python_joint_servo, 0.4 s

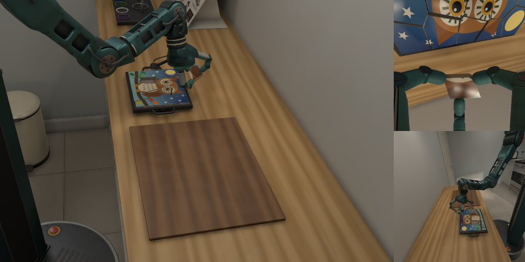R joints -58 32 79 -18 -112 -29, 393 451 86, 29 49 -82, -1 86 51, 45, tips 0 -31 137, 27 15 137, -27 16 138. Torso joints 746. Base. Camera 654 -712 809, -16 76 -63, 96 25 7
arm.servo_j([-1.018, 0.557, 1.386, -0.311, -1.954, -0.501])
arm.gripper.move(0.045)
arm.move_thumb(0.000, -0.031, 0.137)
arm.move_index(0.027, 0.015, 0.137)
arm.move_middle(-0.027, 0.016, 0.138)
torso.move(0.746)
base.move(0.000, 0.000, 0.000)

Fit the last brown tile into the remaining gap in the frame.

arm.servo_j([-1.194, 0.549, 1.370, -0.549, -1.874, -1.223])
arm.gripper.move(0.031)
arm.move_thumb(0.000, -0.022, 0.132)
arm.move_index(0.018, 0.009, 0.133)
arm.move_middle(-0.017, 0.008, 0.132)
